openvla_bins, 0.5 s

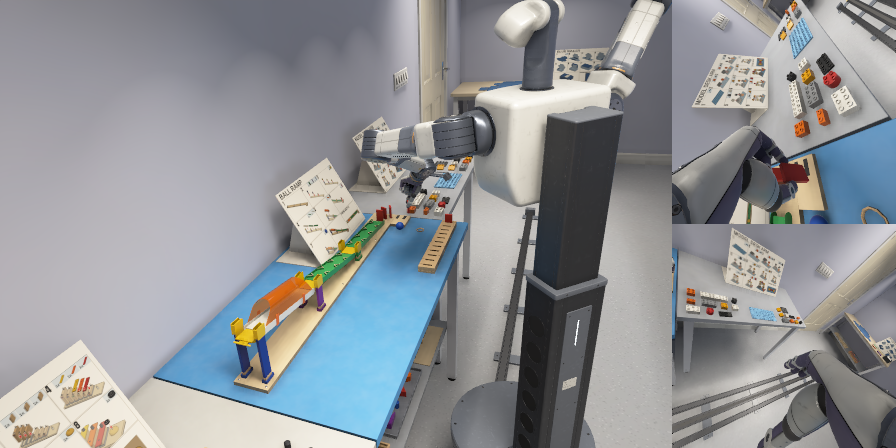R 853 -334 1751, 9 90 42, -33 -37 87, 96, tips 15 -12 123, 21 106 124, 4 106 125, -13 107 122, -28 104 102. L 290 -86 1931, -26 87 42, -4 42 -91, 13, tips 14 -27 124, 15 -66 126, 7 -45 62, -10 -43 56, -22 -42 51. Base. Camera 842, -9 -90 -42

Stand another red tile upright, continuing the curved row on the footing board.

128 128 128 128 128 128 255 128 128 128 128 128 128 128 128 128 128 128 128 128 128 128 102 133 155 135 186 154 0 128 128 128 128 128 128 128 128 128 128 128 128 128 128 128 128 128 128
